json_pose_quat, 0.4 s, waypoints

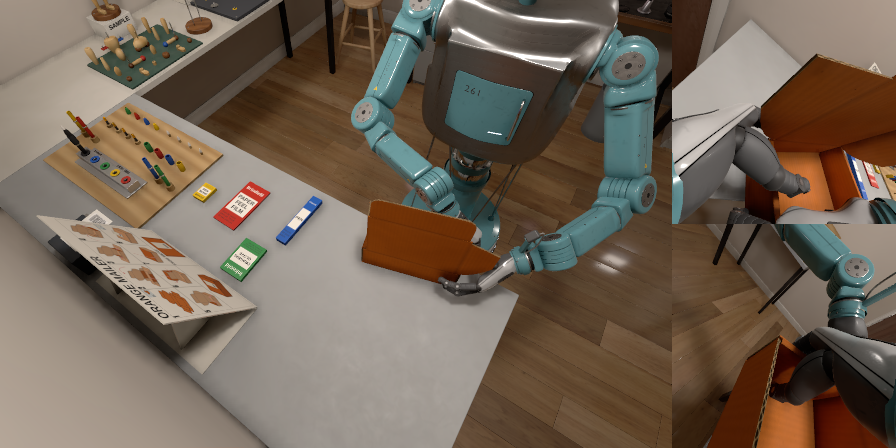R 479 106 20, 9 3 -100, 1 100 3, 23, tips 15 27 125, 22 64 126, 4 66 126. L 563 108 81, 2 -98 -20, -89 -11 44, 74, tips 15 -2 124, 21 -91 126, 5 -91 125. Base. Camera 1017 117 853, -44 -33 -83, -54 84 -5
{"right": {"position": [0.479, 0.106, 0.020], "rotation": [0.043, 0.005, 0.999, 0.014], "gripper": 0.023, "thumb": [0.015, 0.027, 0.125], "index": [0.022, 0.064, 0.126], "middle": [0.004, 0.066, 0.126]}, "left": {"position": [0.563, 0.108, 0.081], "rotation": [0.534, 0.664, -0.402, 0.335], "gripper": 0.074, "thumb": [0.015, -0.002, 0.124], "index": [0.021, -0.091, 0.126], "middle": [0.005, -0.091, 0.125]}, "base": [0.000, 0.000, 0.000]}

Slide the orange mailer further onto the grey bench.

{"right": {"position": [0.471, 0.109, 0.020], "rotation": [0.043, -0.078, 0.996, 0.017], "gripper": 0.009, "thumb": [0.015, 0.034, 0.125], "index": [0.022, 0.055, 0.126], "middle": [0.004, 0.057, 0.126]}, "left": {"index": [0.021, -0.092, 0.126]}}
